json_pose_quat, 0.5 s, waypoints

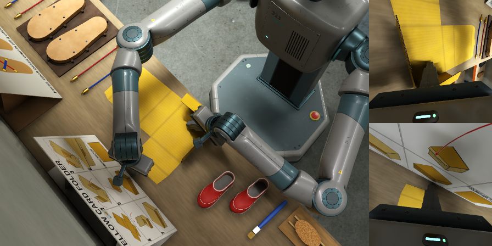R 751 -99 18, 0 -2 -100, 24 -97 2, 0. L 510 -71 16, 0 -54 -84, 0 -84 54, 0. Base. Camera 935 269 1414, -28 -24 -93, -67 75 1
{"right": {"position": [0.751, -0.099, 0.018], "rotation": [0.011, 0.993, 0.121, -0.004], "gripper": 0.000}, "left": {"position": [0.510, -0.071, 0.016], "rotation": [0.282, 0.959, -0.003, -0.001], "gripper": 0.000}, "base": [0.000, 0.000, 0.000]}

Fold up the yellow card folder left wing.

{"right": {"position": [0.750, -0.099, 0.016], "rotation": [0.016, 0.992, 0.122, 0.000]}, "left": {"position": [0.509, -0.071, 0.011], "rotation": [0.275, 0.961, -0.002, -0.003]}}
